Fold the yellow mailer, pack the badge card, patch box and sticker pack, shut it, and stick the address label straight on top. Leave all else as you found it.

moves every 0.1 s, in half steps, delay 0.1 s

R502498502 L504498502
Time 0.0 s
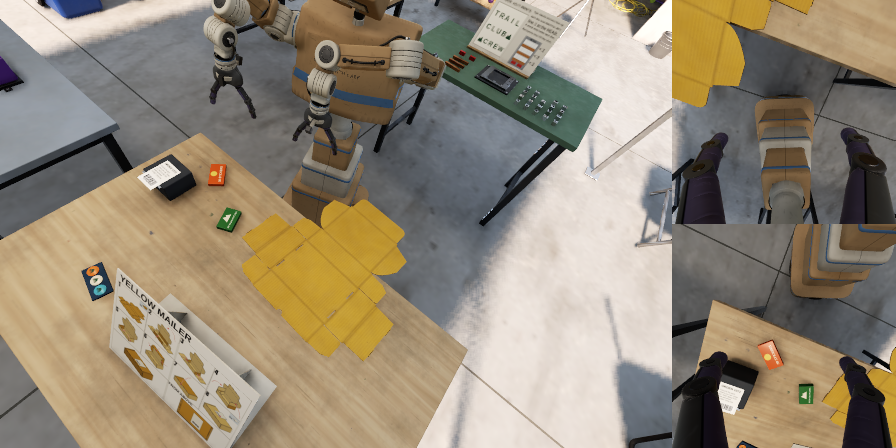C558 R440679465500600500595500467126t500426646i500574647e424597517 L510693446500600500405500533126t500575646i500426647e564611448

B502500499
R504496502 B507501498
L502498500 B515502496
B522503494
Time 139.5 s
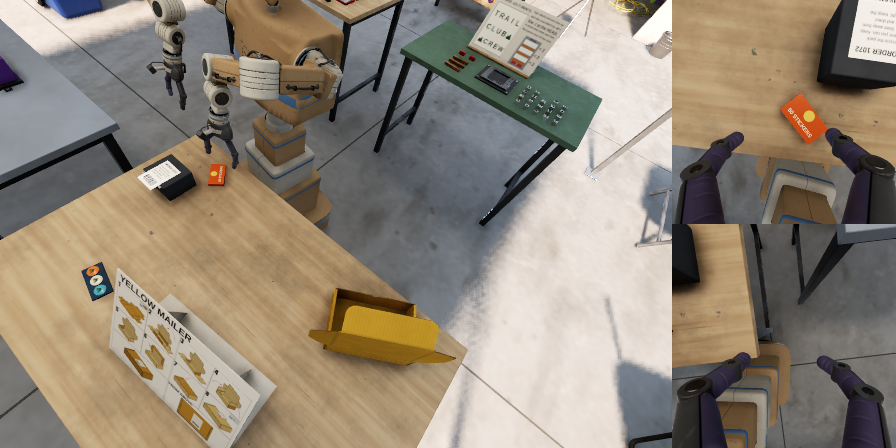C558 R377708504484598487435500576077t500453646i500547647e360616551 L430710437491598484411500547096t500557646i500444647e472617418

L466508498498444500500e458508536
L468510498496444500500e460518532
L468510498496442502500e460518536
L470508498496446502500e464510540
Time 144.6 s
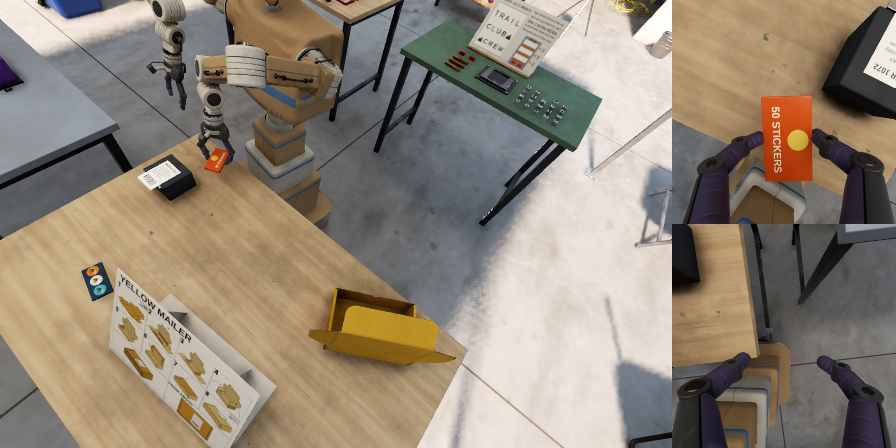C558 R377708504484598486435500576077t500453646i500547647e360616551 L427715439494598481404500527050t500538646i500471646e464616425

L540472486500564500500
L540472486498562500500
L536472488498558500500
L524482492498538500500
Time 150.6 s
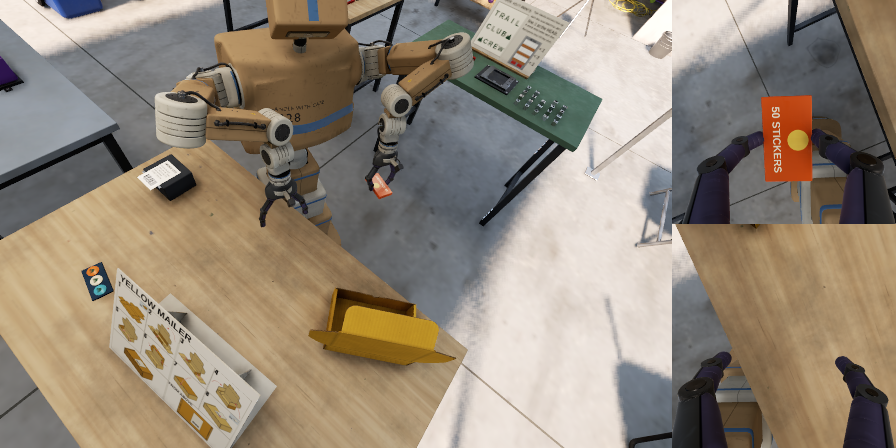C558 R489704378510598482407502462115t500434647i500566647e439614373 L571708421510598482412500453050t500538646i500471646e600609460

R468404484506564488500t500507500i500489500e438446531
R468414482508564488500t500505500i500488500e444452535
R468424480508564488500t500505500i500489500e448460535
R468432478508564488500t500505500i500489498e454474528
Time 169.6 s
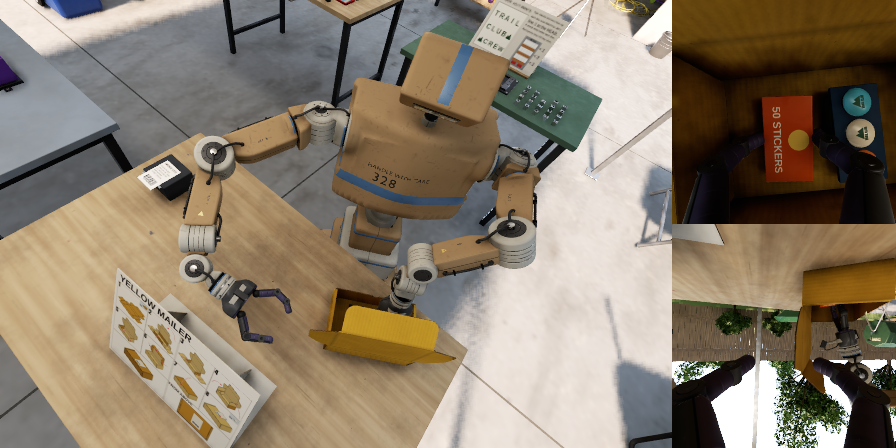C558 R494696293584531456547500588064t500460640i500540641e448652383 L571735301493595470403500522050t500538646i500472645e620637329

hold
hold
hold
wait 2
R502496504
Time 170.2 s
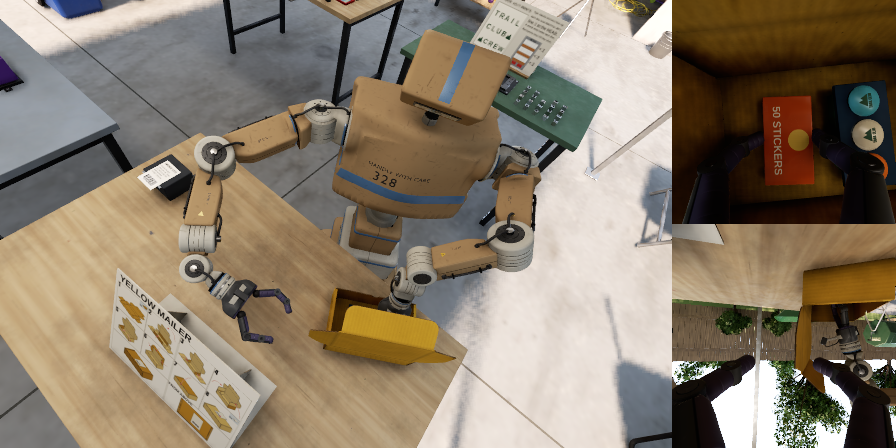C558 R494696293584531456547500588064t500460640i500540641e448651383 L571737302493595470403500523050t500538646i500472645e621640328

R502496506
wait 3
Rt500498501i500501501
Rt500490505i500509504
Rt500478507i500518506
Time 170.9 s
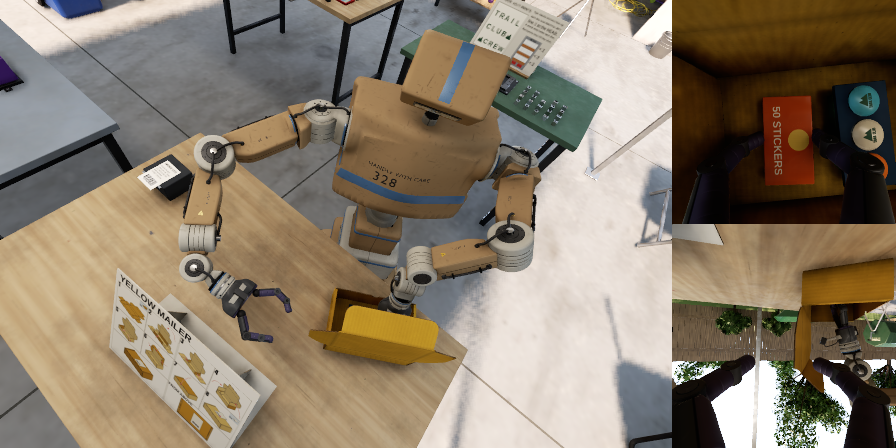C558 R493696294584531456547500588065t500459641i500541642e448651383 L571737302493595470403500523050t500538646i500472645e621640328

Rt500472505i500527505
Rt500476501i500525502
Rt500485498i500516499
Rt500494499i500507499
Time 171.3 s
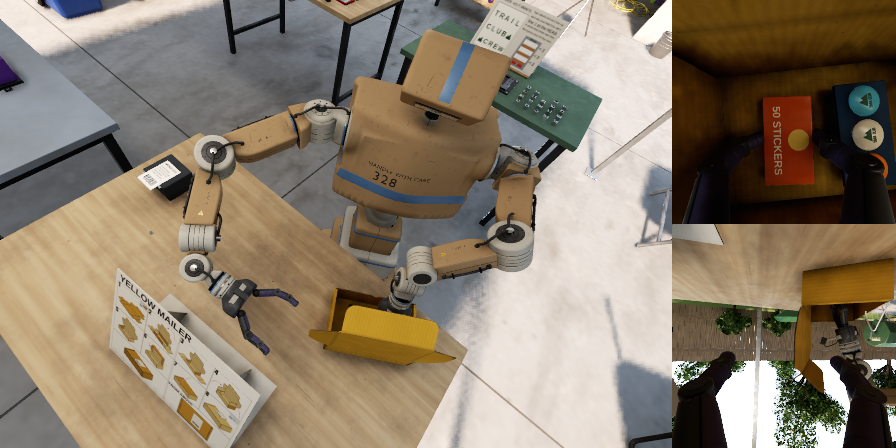C558 R494696294584531456547500588120t500431647i500567648e448651383 L571737302493595470403500523050t500538646i500472645e621640328

hold
hold
Rt500513500i500488500 Lt500491499i500513497
Lt500501500i500501500
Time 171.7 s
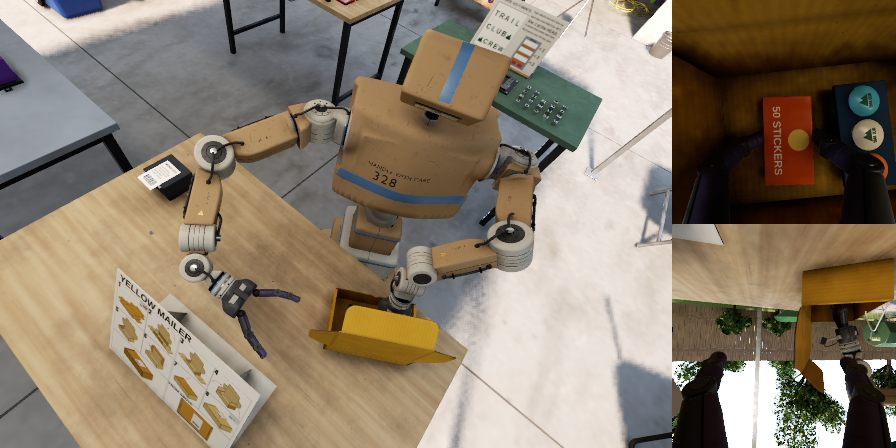C558 R494696294584531456547500589126t500425646i500574647e448651383 L571737302493595470403500523050t500538646i500472645e621640328

Ri500489499 Lt500502500i500498500
Rt500507499i500490499 Lt500504500i500496500
Rt500506500i500489500 Lt500505500i500490500
Rt500506500i500488500 Lt500505500i500489501
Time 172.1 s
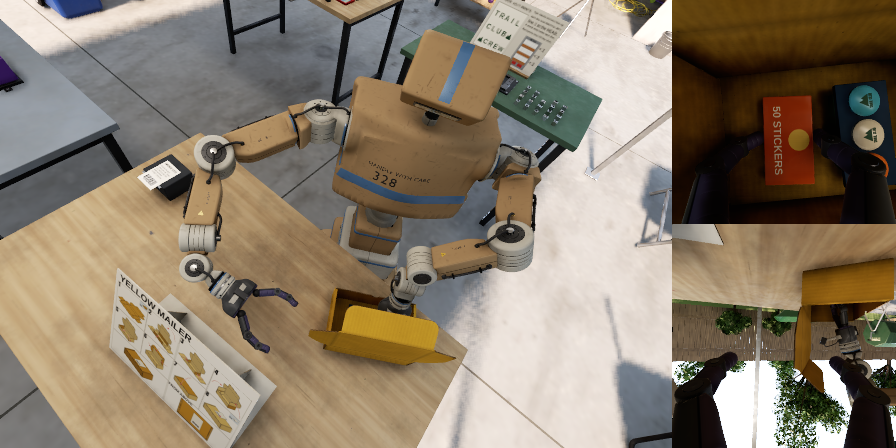C558 R494696294584531456547500588105t500438646i500560647e448651383 L571737302493595470403500523055t500541646i500469646e621640328

Rt500506500i500488500 Lt500505500
Rt500507500i500488500 Lt500502500i500493501
Rt500507500i500489500 Lt500497500i500494501
Rt500508500i500495500 Lt500495500i500494501
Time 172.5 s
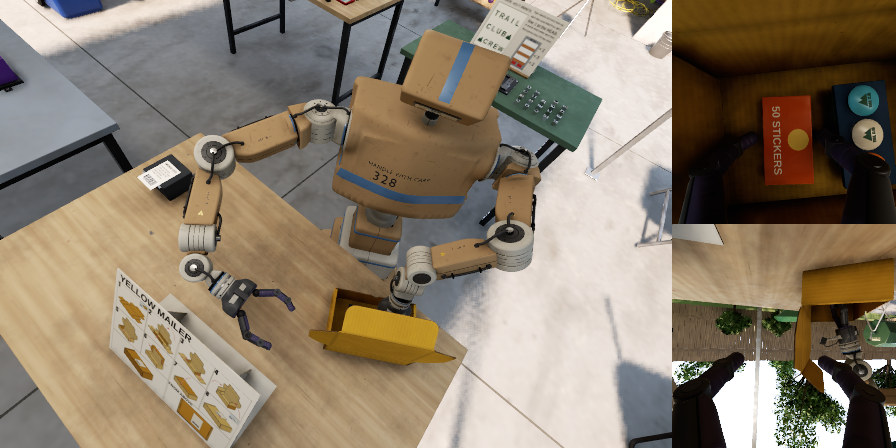C558 R493696294584531456547500588083t500447646i500546646e448651383 L571737302493595470403500523068t500546646i500462646e621640328

Rt500508500i500495500
Rt500508500
Rt500503500i500499500 L504500500500500500500
Rt500505500i500487499
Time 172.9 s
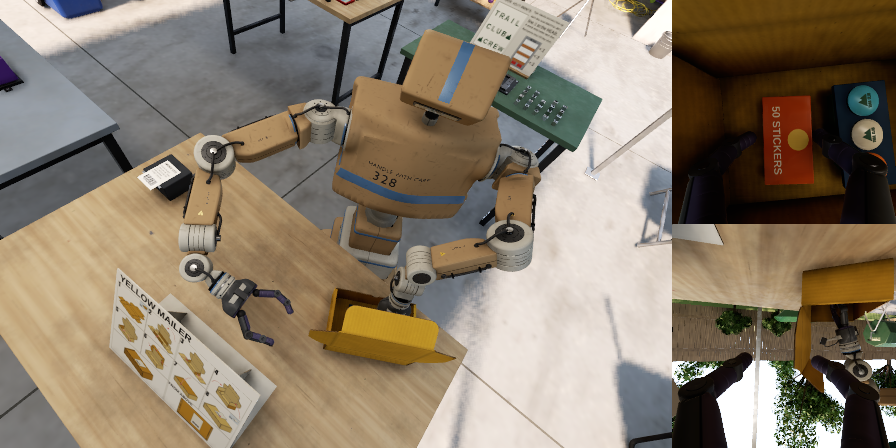C558 R493696294584531456547500588066t500456646i500539647e448651383 L571737302493595470403500523065t500542646i500460647e621640328

Ri500499500 Li500495500
Rt500510499i500487498
Rt500502500i500505500
Li500497501
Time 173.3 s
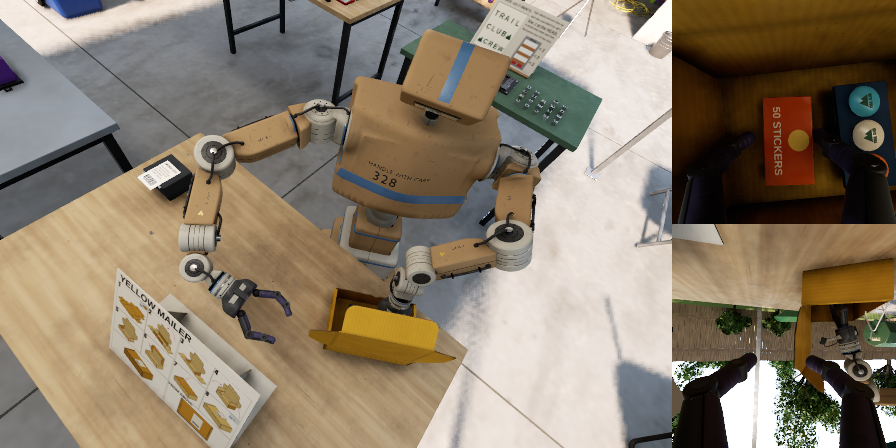C558 R493696294584531456547500588055t500462646i500533646e448651383 L571737301493595470403500523066t500541646i500458646e620640328

Ri500508501 L502476504
L502436504t500499500i500500501
Rt500499500 L504406508t500494499i500510499
L508398516t500486498i500523496
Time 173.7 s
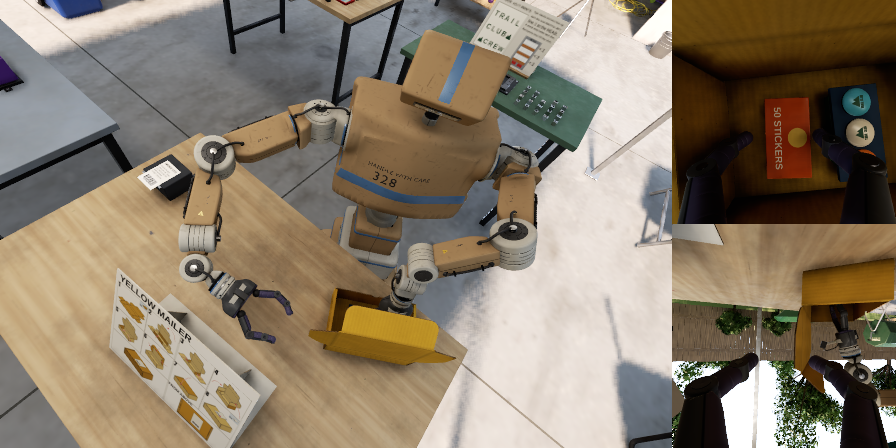C558 R494696294584531456547500589059t500462646i500537646e448651383 L571732302493595470403500523069t500541646i500456647e621636328

L514404534t500497500i500504499
L521418556t500505501i500495501
L551436557502498502500
R506496502 L594450533502492506500
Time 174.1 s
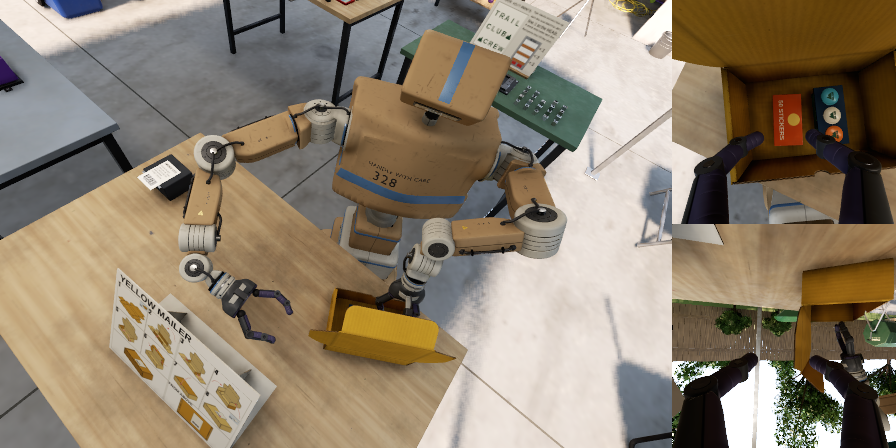C558 R493696294584531456547500589060t500462646i500538647e448651383 L573713308492595469403500523053t500535646i500466646e626623330

R510496500 L624462501504484514500t500502500i500497500
R512496500 L630472477506474526500
R510498500 L614478463508464536500
R508498500 L592484455512458544500e664538528
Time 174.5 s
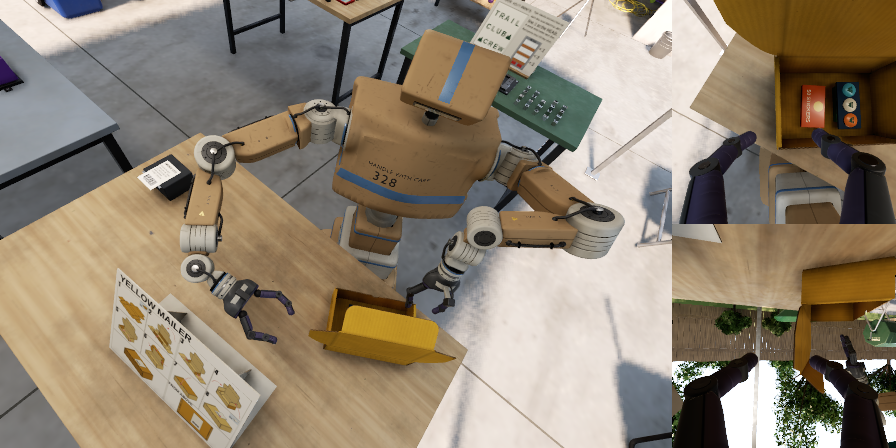C558 R495696293584531456546500589060t500462646i500538647e448651383 L595704309485594469401488512064t500541646i500460647e654618328

R508496502 L571488451516456546500e644548538
R508496502 L553490451518456546500e612550539
R508496502 L541490452522456546500
R508496500 L532492454523458548500
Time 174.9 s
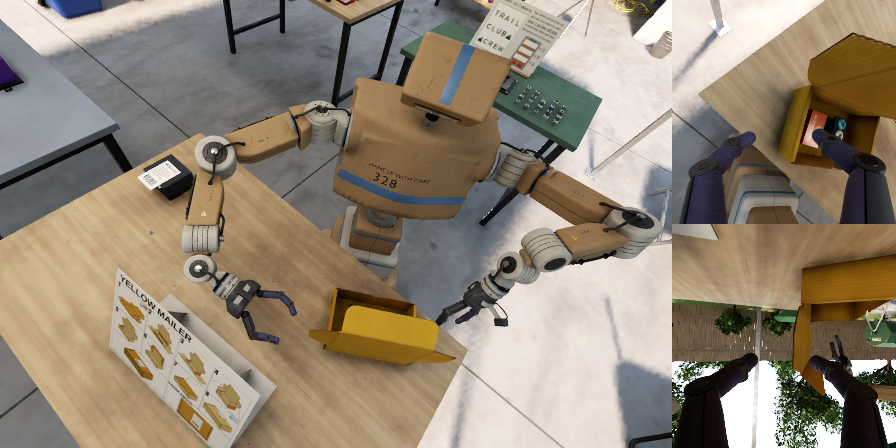C558 R496696293584531456547500588060t500462646i500538647e448651383 L610702299465589471412458480065t500541646i500459647e685627335

R508496500 L526492456525460548500
R510496500 L520494460528462546500
R508498500 L514494462532464546500
R508498502500498500500 L510494464534466546500
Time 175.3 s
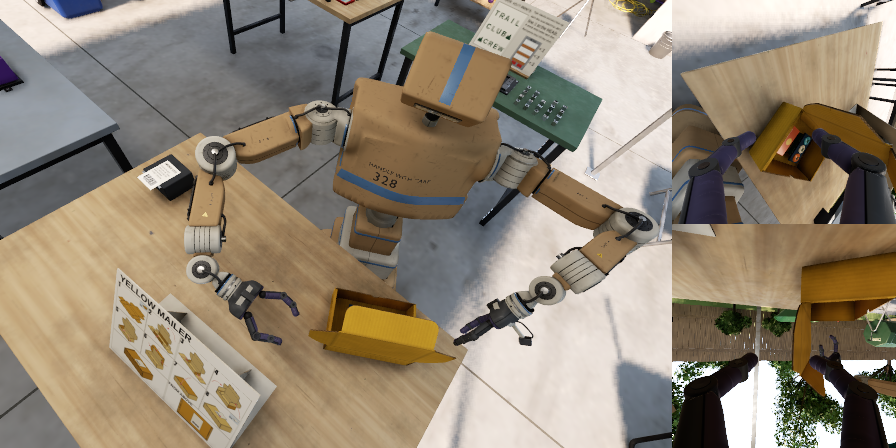C558 R498696293584531456547500588060t500462646i500538647e448651382 L615700290444579473440440447065t500541646i500459647e698636341

R508496502 L506492466538468546500
R508496502 L504492468540470544500
R508496500 L500492470542472544500
R508498500 L498492472544474544500
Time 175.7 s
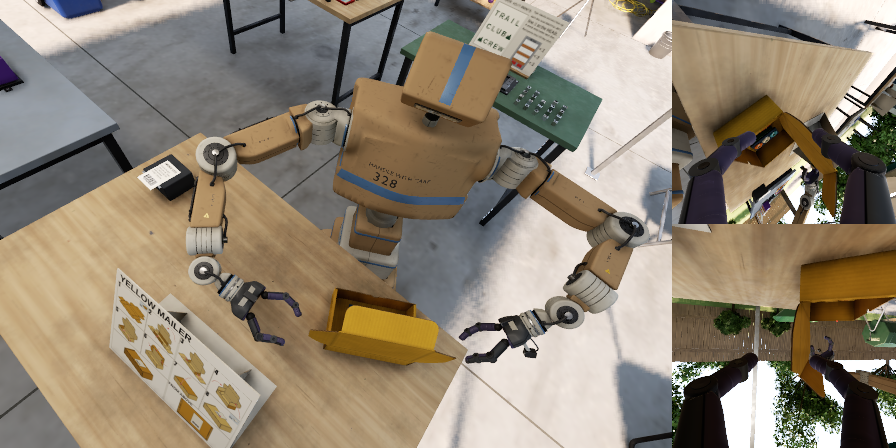C558 R499696293584531456546500589060t500462646i500538647e449651382 L616699282427564478475444421065t500541646i500459647e701643343

R508498502 L494492476546478542500
R508496502 L492492478548480541500
R508496502 L490490480550482541500
R508496500 L490490480552484541500
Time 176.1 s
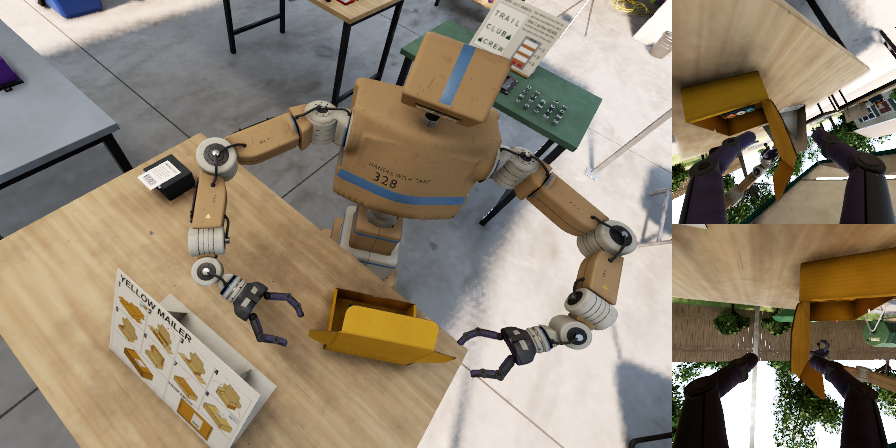C558 R501696292585531456546500589060t500462646i500538647e449651381 L614697277413547483503470405065t500541646i500459647e699651342

L492492486540488532500
R502498502 L496496494520494518500
hold
hold
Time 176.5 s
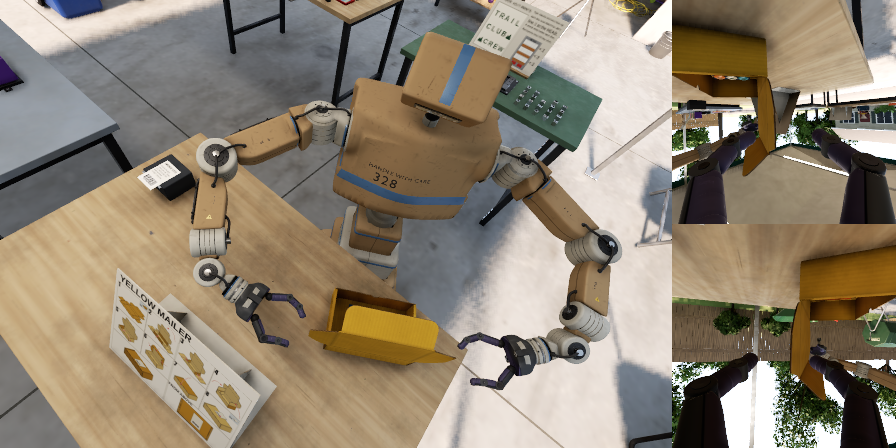C558 R502696292585531457546500589060t500462646i500538647e449651381 L613696273406531486515500401065t500541646i500459647e696658340

hold
hold
hold
R500496502
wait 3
R508498502t500505500i500495500 L494496504t500495500i500505500
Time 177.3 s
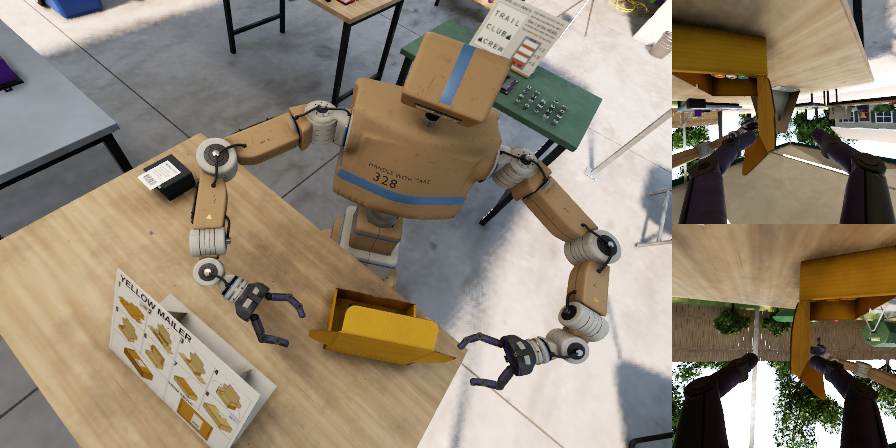C558 R501696292585531456546500589060t500462646i500538647e449652381 L613696273406531486515500401065t500541646i500459647e696658340

R514498500 L486496506
R518498500t500505500i500495500 L482498506t500495500
R518496500t500505500i500495500 L482498506t500495500i500505500
R518496500t500505500i500495500 L482496506t500495500i500505500
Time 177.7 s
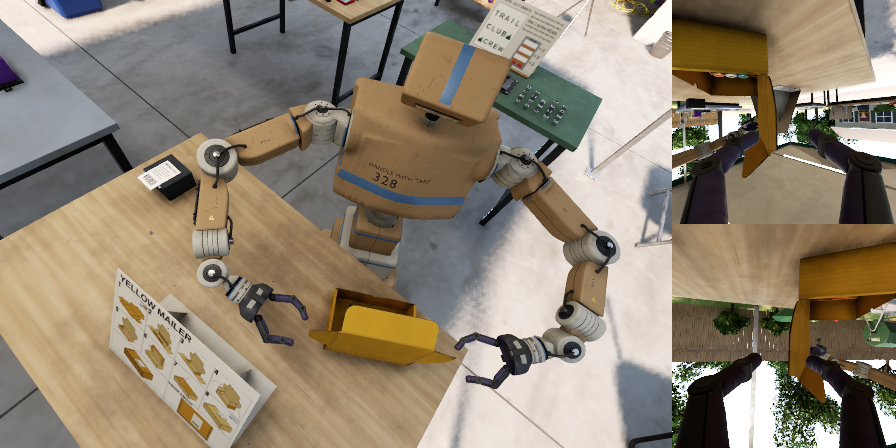C558 R504696292585531456546500589050t500466646i500533647e450652381 L610696274406531486515500401056t500536646i500463647e695658340

R518496500t500505500i500495500 L482496506t500495500i500506500
R518498498t500505500i500495500 L484498506t500495500i500506500
R520498500t500505500i500495500 L484498506t500495500i500506500
R520496500t500505500i500495500 L482498504t500494500i500506500
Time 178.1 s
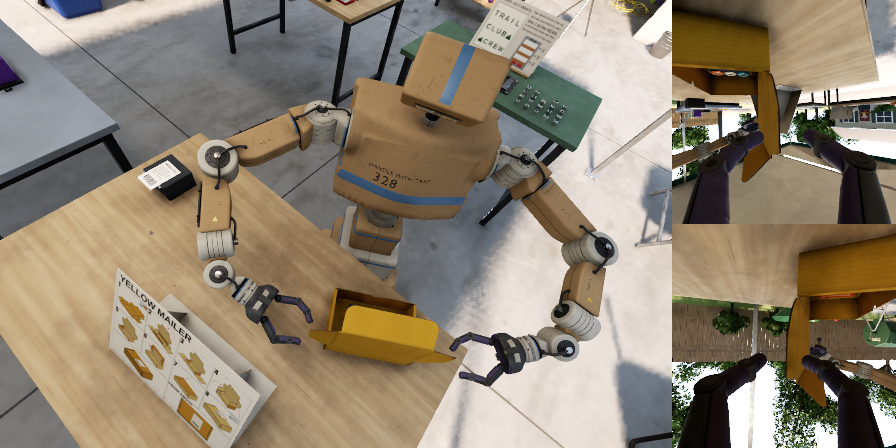C558 R508696291585531457546500589039t500473646i500528647e450652380 L606696274406531486515500401044t500530646i500470647e694659339

R518496500t500505500i500495500 L482496506t500494500i500506500
R518496498t500505500i500495500 L482496506t500495500i500506500
R518498500t500505500i500495500 L484496506t500495500i500506500
R518498500t500505500i500495500 L482498506t500495500i500506500
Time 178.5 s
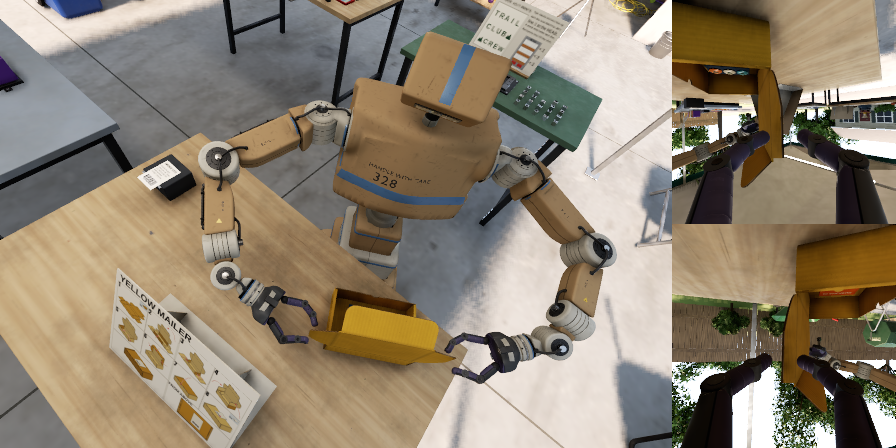C558 R512696290585531456546500589027t500479646i500522647e451652379 L602696275406531486515500401030t500523646i500476647e693659338

R518498500t500505500i500495500 L482498506t500495500i500506500
R518498500t500505500i500495500 L484496506500500498500t500495500i500506500
R518498500498502500500t500505500i500495500 L484496506t500495500i500506500e490494492
R512496502498506500500t500505500i500495500 L490496506500494500500t500495500i500506500e500498500
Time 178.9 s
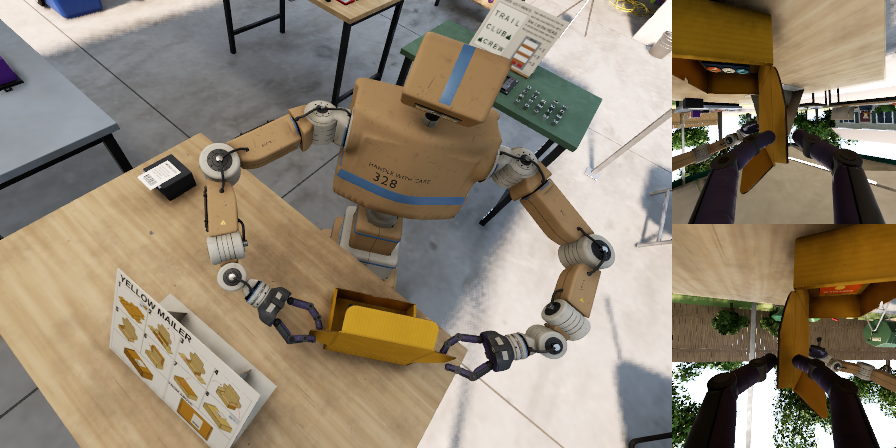C558 R515696290585531456546500589015t500485646i500517647e452652378 L599696276406531486515500401017t500517646i500483647e692660338

R506496506500512500500t500505500i500495500 L496498508500488500500t500495500i500506500e510504508
R502496508500516500500t500505500i500495500 L502498510500484500500t500495500i500506500e516508514
R502498510500516500500t500505500i500495500 L502498508500484500500t500495500i500506500e514506512
R502498508500514500500t500501500i500495500e494494508 L500498508500484500500t500495500i500507500
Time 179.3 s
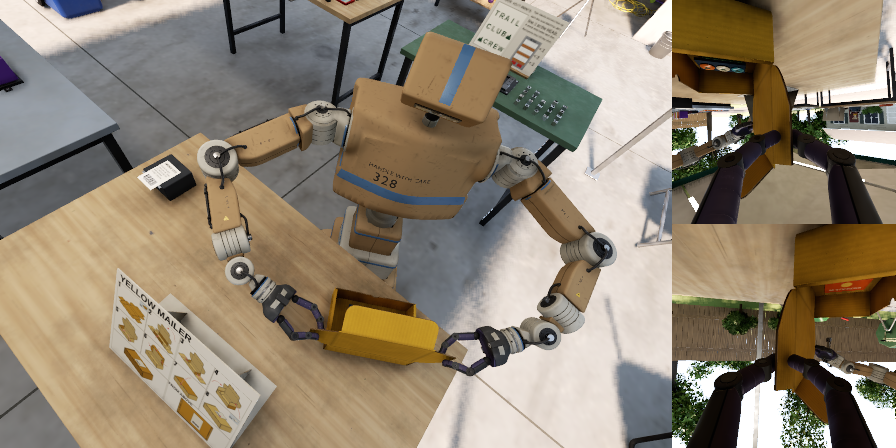C558 R516696290580531449554500584004t500490646i500511647e450652380 L598696277408532478523500403005t500511646i500490647e694660339

R502498508500514500500i500494500e494496510 L500498508500486500500i500502499
R502496508500516500500t500507497i500492496e494498510 L500498508498486500500t500490495i500515492
R504496508500518500500t500518491i500479488e492504516 L500498510498482500500t500481489i500528483
R506498512500526500500t500527484i500468478e490506520 L498498514500474502500t500474484i500537474
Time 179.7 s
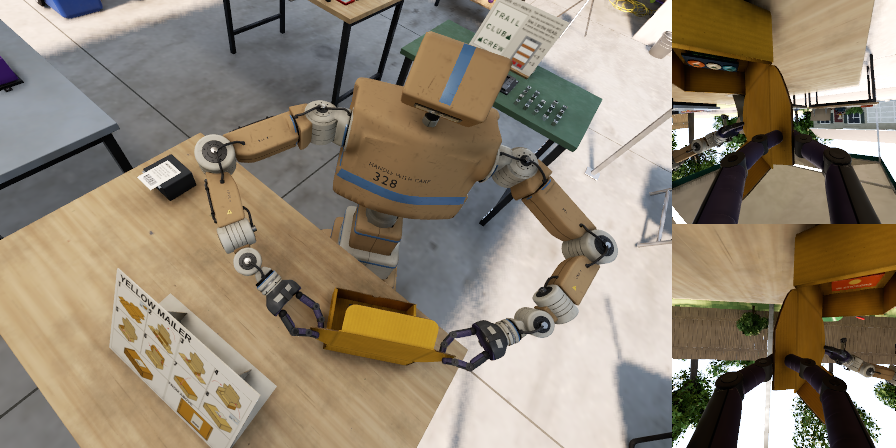C558 R517696291574531441562500578001t500491647i500508647e448651383 L598696277411532468533499406000t500509646i500492647e697661342

R508498518500534500500t500527484i500465476e488506524 L498496520500466502500
R512496522500538500500e492508518 L498496524500462500500
R512496522498540500500t500525485e496510510 L496496524500460500500
R516496522498540500500e502516500 L492496524500460500500
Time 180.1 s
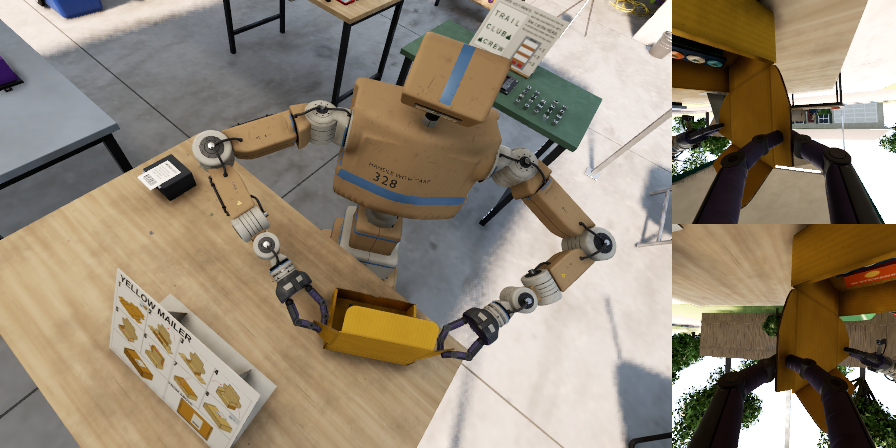C558 R518696294559531425579500562000t500494645i500508646e445652388 L597696281420531448554500416000t500507646i500493646e700663346

R522498522500540500500e510522486 L488498528498458502500
R536496524500540500500e522532466 L476496536498460502500
R552500531498538500500e539552448 L462500546500462500500
R566510539502526500500 L449508557502474498500
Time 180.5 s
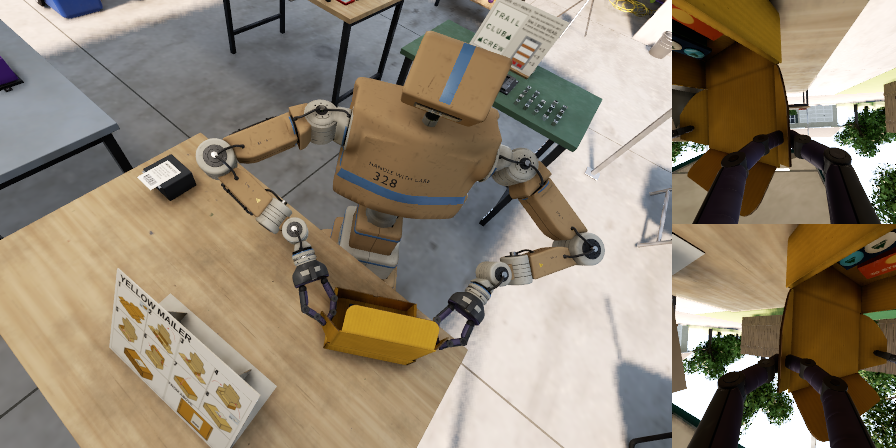C558 R523696298535531411593500537000t500494645i500507646e447656386 L594696286438531428576500435000t500507645i500494646e698669346

R568524545506512502500 L449524565504488496500
R551546559508502502500 L471546572506496496500
R527570568510500504500t500521488i500464475 L499570572508500494500t500479488
R511592564512498504500 L513592562510500490500
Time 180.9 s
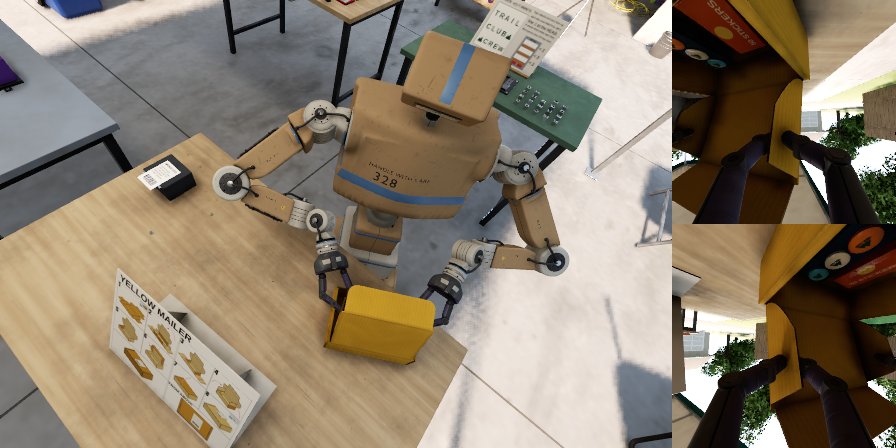C558 R532703309526536410596500528000t500496644i500509647e455670379 L588702299446536424582501442000t500505643i500492647e685685346

R503596548512498504500i500462473e516556526 L516594546510500490500t500480489i500538473
R500564526e510526512 L510562526
R502524510 L504524510
R502504504500500502500t500519489i500463473
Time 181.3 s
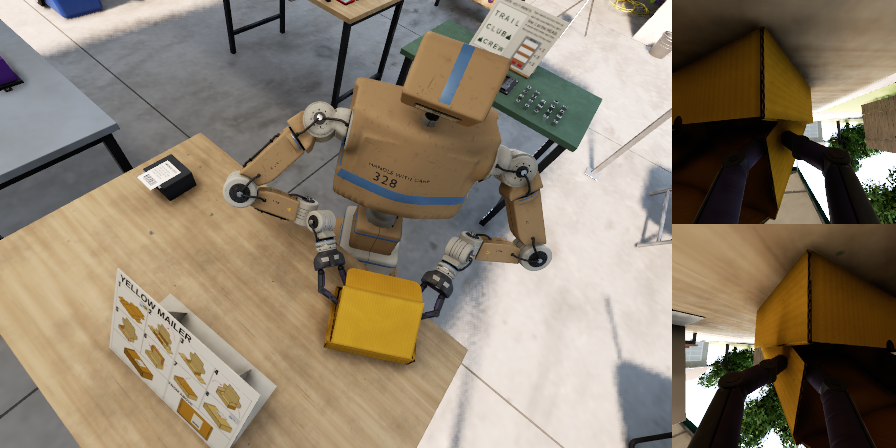C558 R533718317526542413596499528000t500497643i500509647e459683384 L591718307448542426582500442000t500504643i500492647e685696355

hold
Lt500482490
Lt500486493i500530481
L498498502500502500500t500495498i500511495
Rt500518490i500462472 L498498504t500501500i500499500
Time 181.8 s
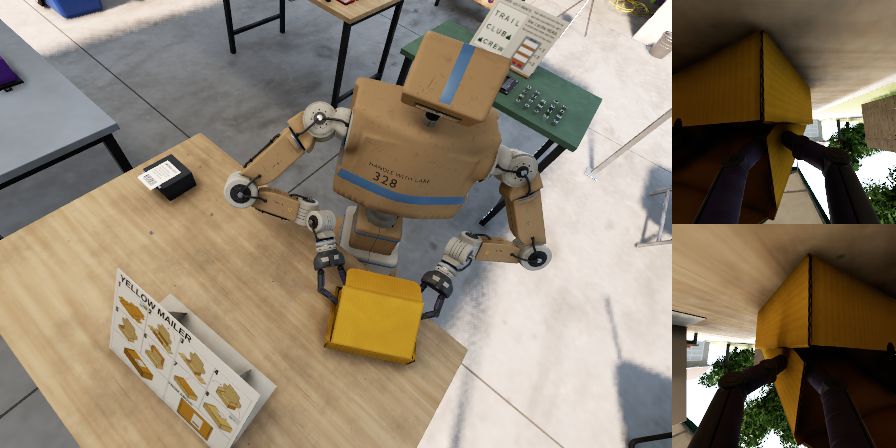C558 R532718317525542413596500528000t500497643i500509647e459683385 L591718307448542426582500442000t500504643i500492647e685696356

Lt500503500i500497500
R504498502 L500498504t500505500i500496499
L500498504t500520501i500483498
L500498504500502500500t500530502i500478499
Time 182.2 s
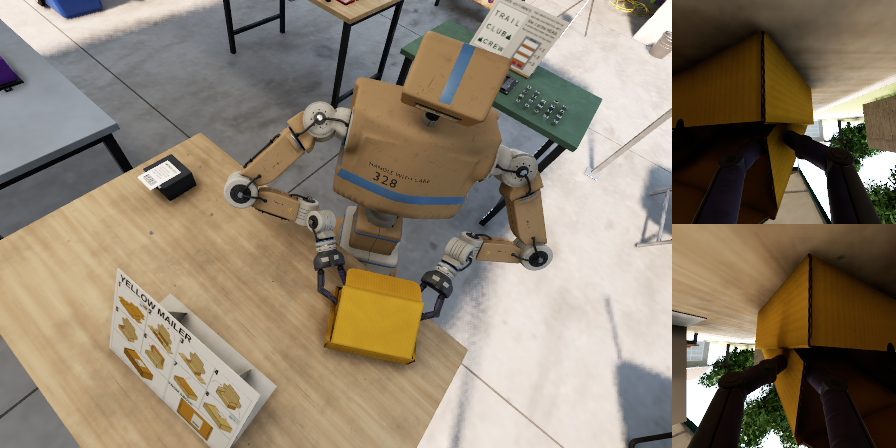C558 R532718317525542413596500528000t500497643i500509647e459683385 L591718307447542426581500442002t500508644i500489647e685695356

L500498504i500482500
L508498508500504500500t500510501i500491500
L536492532500512500500t500499500
L563484553498524500500
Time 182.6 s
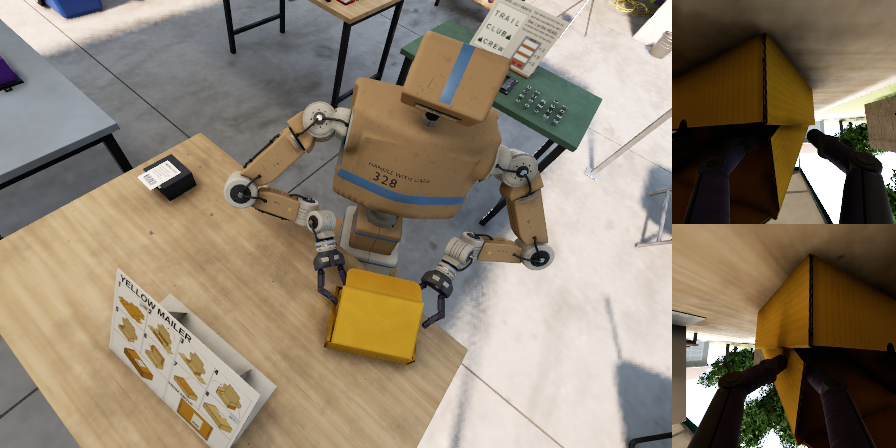C558 R532718317525542413596500528000t500497643i500509647e459683385 L592718308446542427580500441049t500535646i500469647e687694356

Rt500517491i500461471 L568474539500536498500t500498500
L560470511504546494500
L550462495508552488500
L534452490512558482500
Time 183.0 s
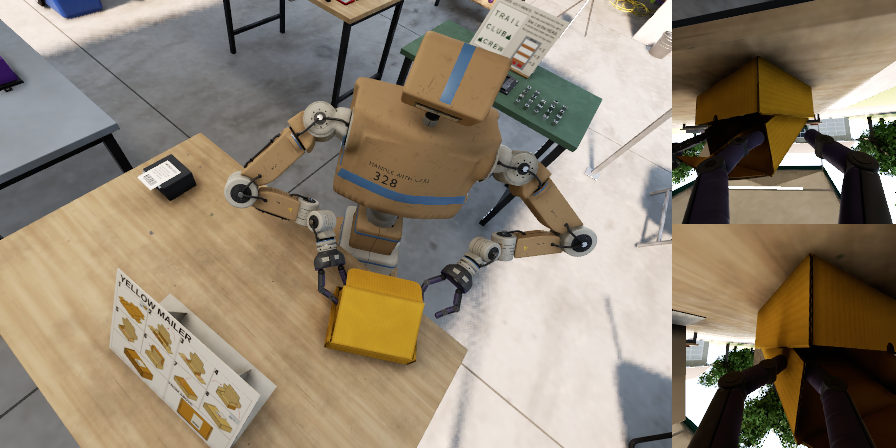C558 R533718317525542413596500528000t500497643i500509647e459683385 L603713314432543441565498424046t500532646i500469647e707671359

L522442486512560478500
L518436482512562474500
L500434486508560472500e465446438
L474432494502558470500e439446411
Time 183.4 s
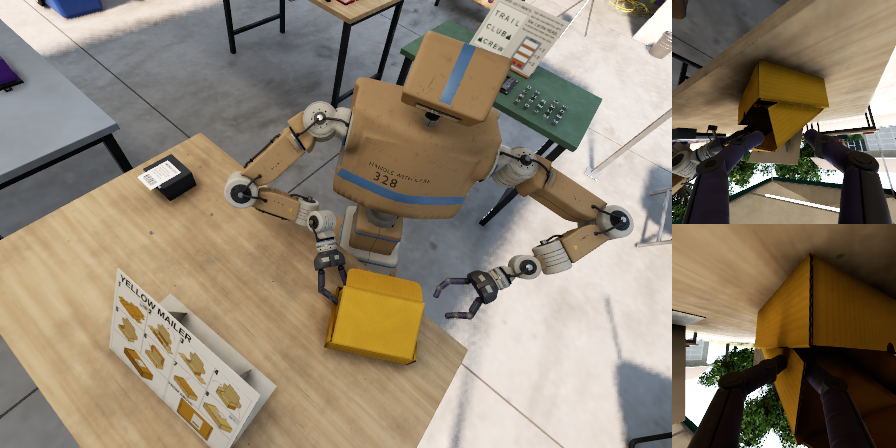C558 R533718317525542413596500528000t500497643i500509647e459683384 L608704312421556474529497404046t500532646i500469647e711653358

Rt500517492i500461470 L444438501494554470500e417446401
L420448509488548472500e399446403
L400466517488536480500e393456415
L384488527490518490500e397476431
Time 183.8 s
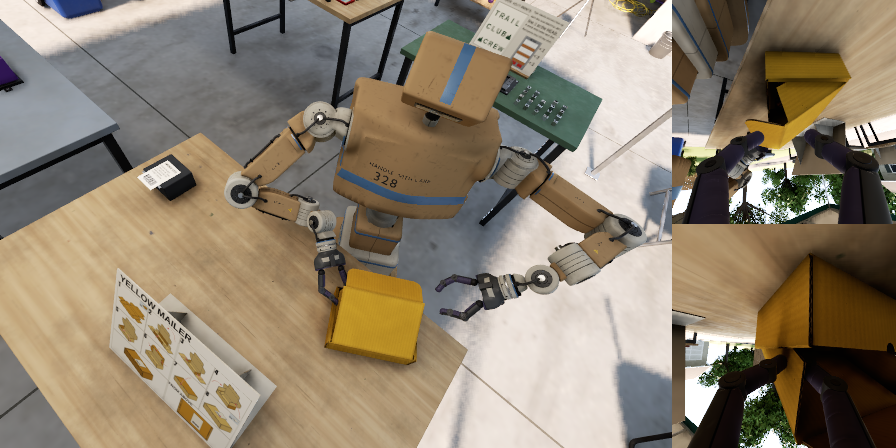C558 R533718317526542413596500528000t500497644i500509647e459683384 L599692313429571501491493401046t500532646i500469647e697643340

L384510531490506496500e405494445
Rt500516492i500460469 L394520531490500500500
L418528525490498504500
L458536516488498504500
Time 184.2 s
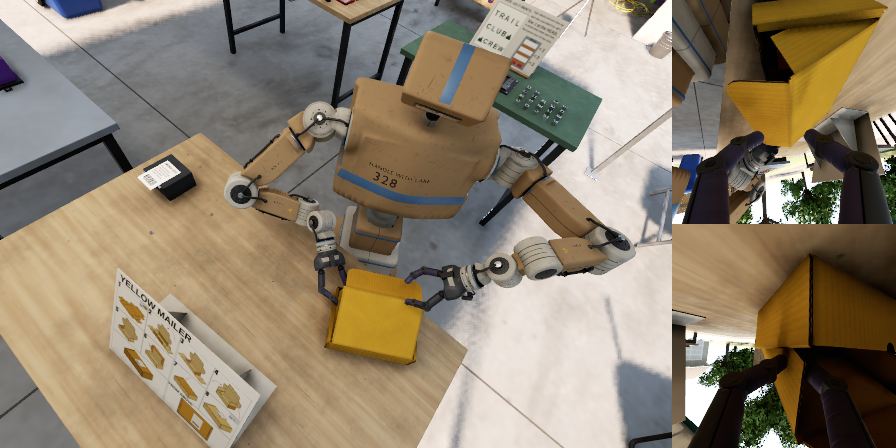C558 R533718317526542413596500528000t500497644i500509647e459683384 L576693318433575502482487403046t500532646i500469647e676640328

L488532508490500504500
L500516502
L502504500
hold
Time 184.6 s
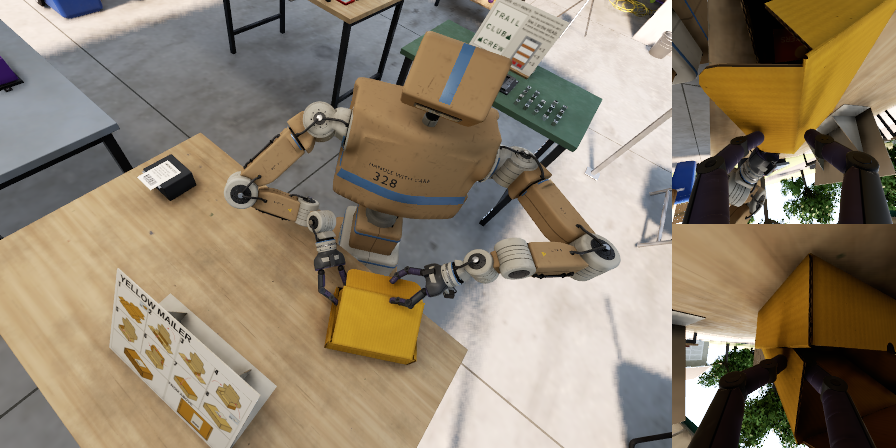C558 R533718317526542413596500528000t500497644i500509647e459683384 L570699320432573498482481404046t500532646i500469646e672644326

hold
Rt500515493i500460468
Rt500512495i500467478
Rt500504498i500488494
R504500506t500499500i500501500
Rt500497500i500503500
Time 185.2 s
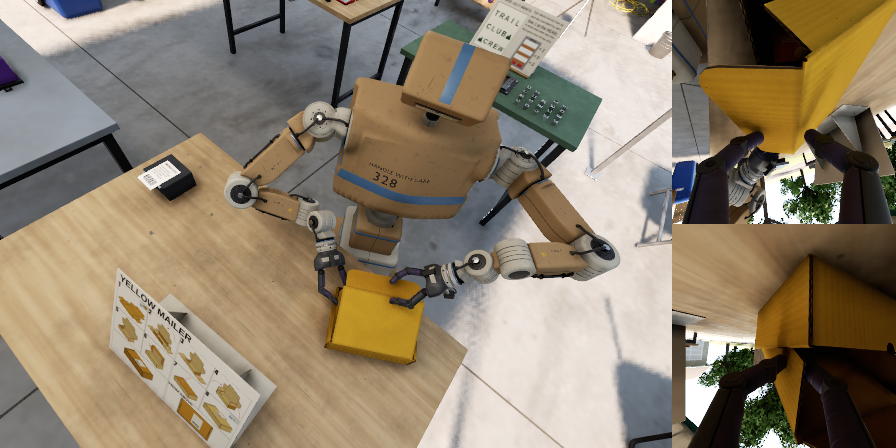C558 R533718317525542413596500528000t500496644i500510648e459683385 L570700320432573498482480404046t500532646i500469647e672644326

R506500508t500495500i500504500
Rt500481501i500516499
R506498506t500468501i500526499
R504498506t500471501i500522499
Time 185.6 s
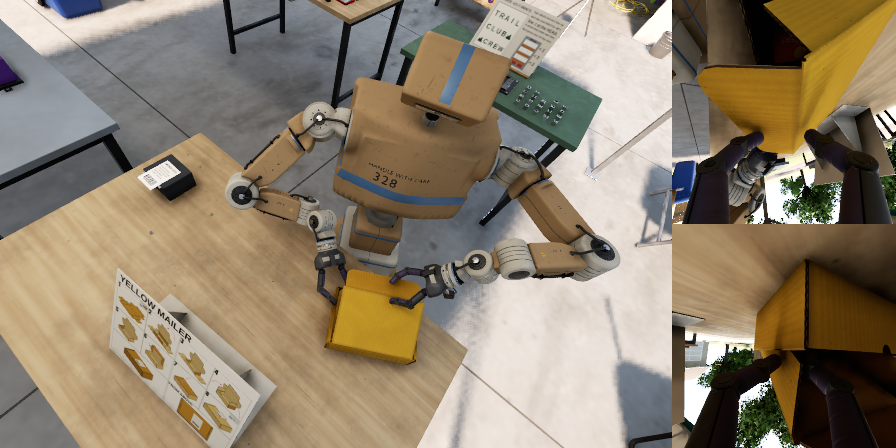C558 R533719318526542413596500528018t500484645i500519647e460684385 L570700319432573498482480404046t500532646i500469647e673644326

R500496512t500485500i500513499
R480492544500490500500t500497500
R457486572498476502500
R451484557500460504500
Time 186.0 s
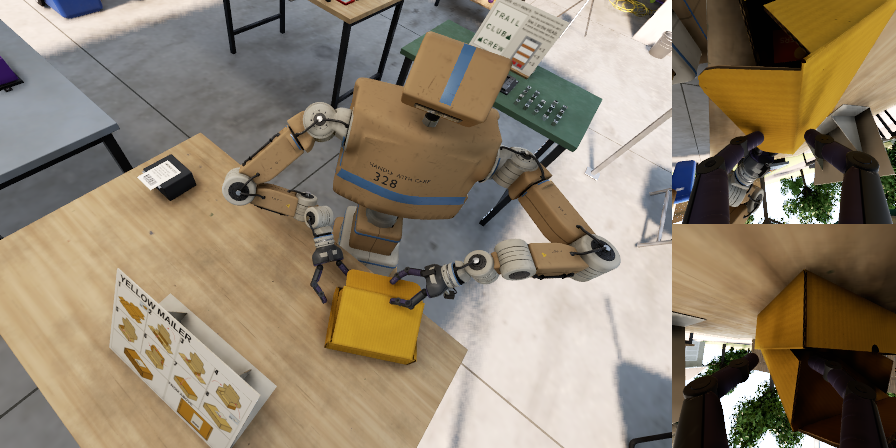C558 R531718323529542414594501533056t500463646i500536646e457684388 L570700319432573498482481404046t500532646i500469647e673644326

R454488526506452506500
R460496498512446510500
R476500482518440516500
R488498470520436520500e502424460
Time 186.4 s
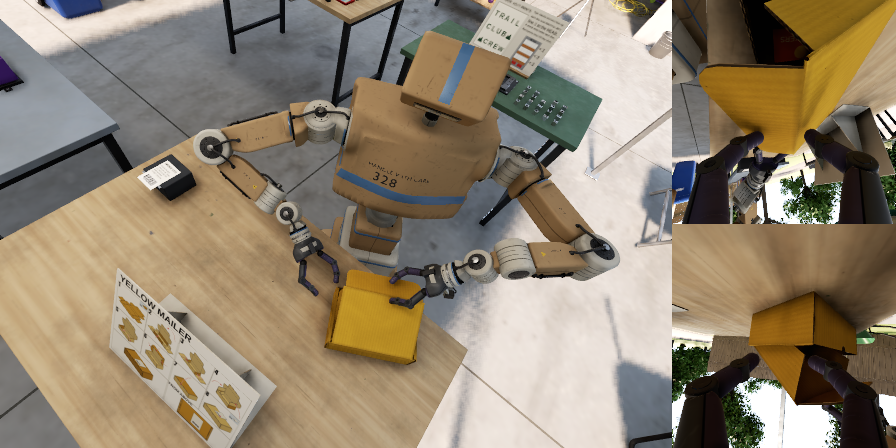C558 R523716327554547430578504563056t500463646i500536646e442660400 L570700320432573498482480404046t500532646i500469647e673645326

R494494466520438522500
R494492464518436524500
R496492464518438522500 Li500501500
R510494456516446520500
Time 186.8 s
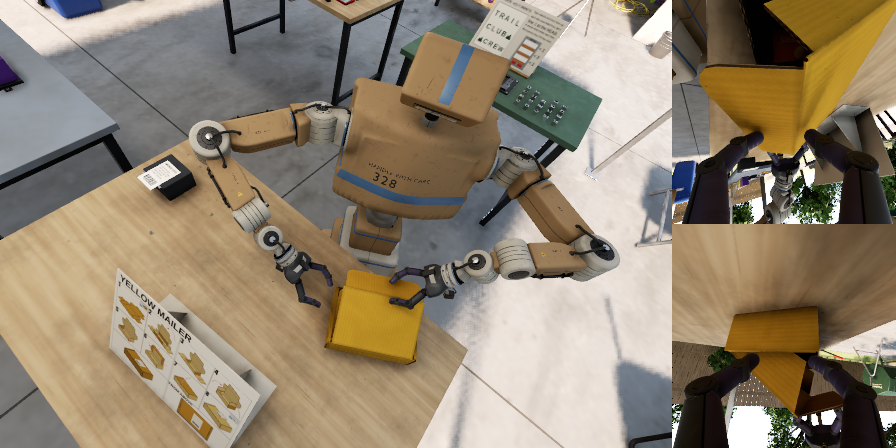C558 R522716321569563465542504590056t500463646i500536646e444647390 L570700319432573498482481404047t500532646i500469647e673645326

R535500442512458516500
R543512448506476510500
R532520470502490504500
R516522492
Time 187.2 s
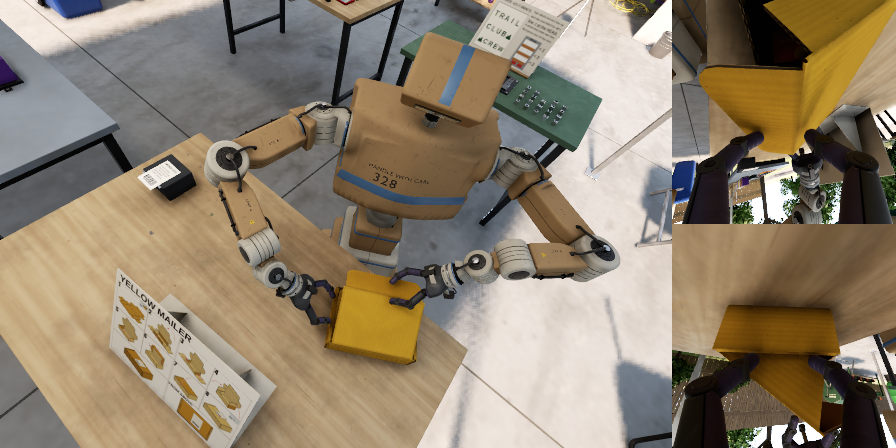C558 R528718311570571488517500599056t500463646i500536646e458642370 L570700319432573498482481404046t500532646i500469647e672645326

R508522500
R504524502
hold
Rt500499501i500499502
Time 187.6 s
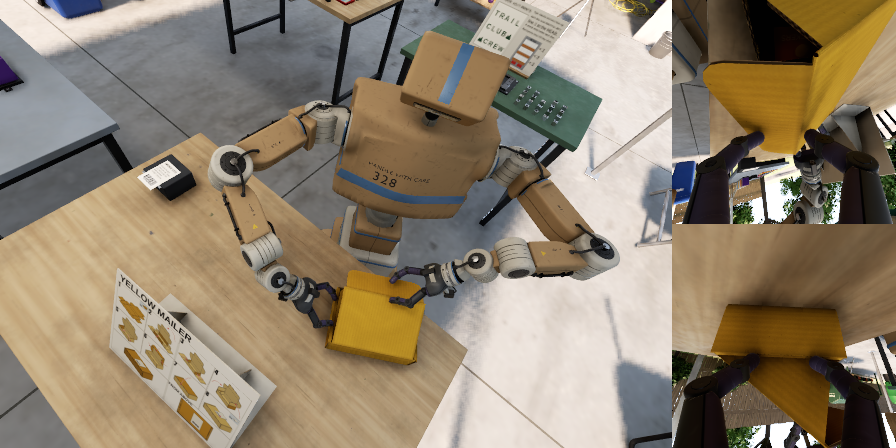C558 R529720310571570487517501599056t500464645i500537645e460644367 L570699320432573498482480404046t500532646i500469647e673645326

R504524504t500500501
Rt500504500i500492501
Rt500508499i500486499
Ri500485499 L502500500492498502500
Ri500486499 L502506500476498504500
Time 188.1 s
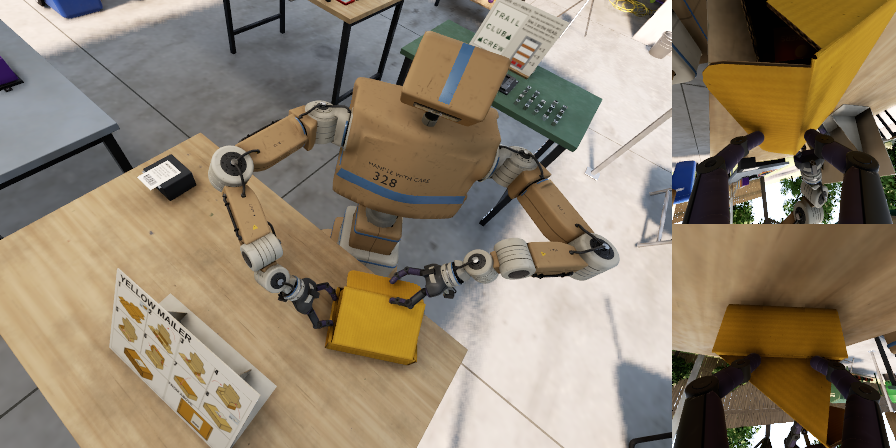C558 R529720310571570488517500599056t500465645i500538645e460644367 L570700320432573498482481404046t500532646i500469647e672645326

Rt500507500i500487500 L502510500466500506500
Rt500506500i500488500 L504510500462500508500
Rt500505500 L504510498462498508500
Ri500489500 L502514494462498508500
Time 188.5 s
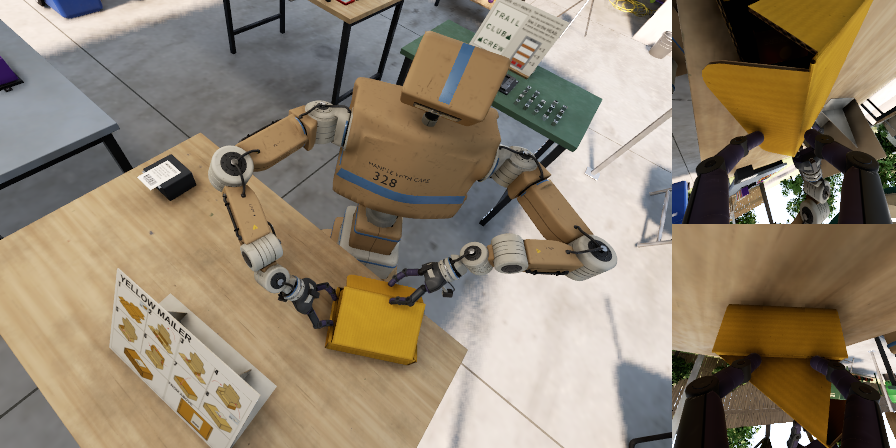C558 R529720310571570487517500599056t500466645i500538645e460644367 L570701319429568483484460410046t500532646i500469647e674648327

Rt500504500i500490500 L500520484468500506500
Rt500503500i500491500 L498526470478500504500
L498522470488498502500
Ri500492501 L500512482
